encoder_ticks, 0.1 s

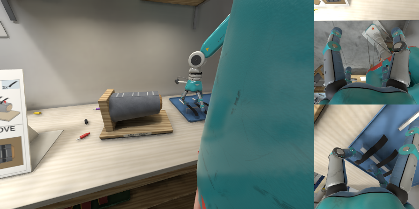R joints -10 109 -38 105 -77 40 -46, 228 -610 924, -1 0 -100, -70 -71 0, 29, tips 0 -22 111, 96 0 109, 0 21 111, -96 0 108. L joints 117 24 -72 85 -63 94 -2, 351 -49 1260, 0 0 -100, 0 -100 0, 126, tips 0 73 123, 73 0 123, 0 -73 123, -73 0 123. Torso joints 554. Base. Head -59 27. Camera 122 -79 1178, 45 -77 -45, -86 -51 0
1936,3293,1611,3239,1174,2503,1530,29,0,-22,111,96,0,109,0,21,111,-96,0,108,3374,2316,1228,3019,1329,3113,2029,126,0,73,123,73,0,123,0,-73,123,-73,0,123,554,0,0,2048,1371,2355

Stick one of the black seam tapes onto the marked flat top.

1937,3287,1611,3237,1168,2506,1533,29,0,-21,111,96,0,109,0,21,111,-96,0,109,3374,2316,1228,3019,1329,3113,2029,126,0,73,123,73,0,123,0,-73,123,-73,0,123,554,0,0,2048,1371,2355
